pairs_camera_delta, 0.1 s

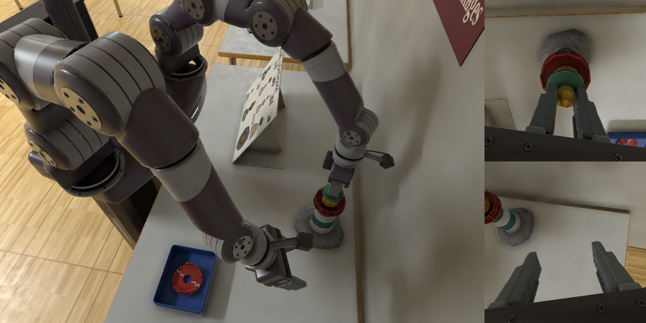R 104 215 633, 57 44 70, 15 77 -62, 68. L 245 67 809, 2 61 79, -39 73 -56, 24. Base. Camera 917, -3 -62 -78

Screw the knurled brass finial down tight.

R: position x=+0 y=+0 z=+0 | L: position x=+0 y=+0 z=+0 rotation rx=+0.0 ry=-0.1 rz=+0.0 grip=+10 | base forward=+0 left=+0 turn_left=+0.0
